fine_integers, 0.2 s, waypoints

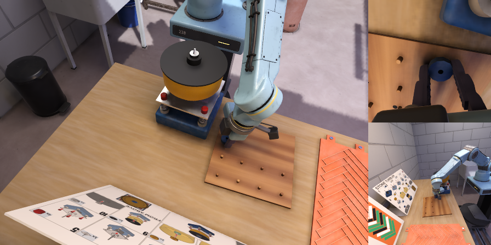R 644 276 24, 7 -14 -99, -90 -44 0, 29. Base. Camera 1016 275 605, -55 -19 -82, -37 93 3
64369,27625,2447,25950,-16090,2021,2865,0,0,0

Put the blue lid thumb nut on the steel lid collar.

64394,27668,4147,25951,-16088,2021,0,4,-5,0
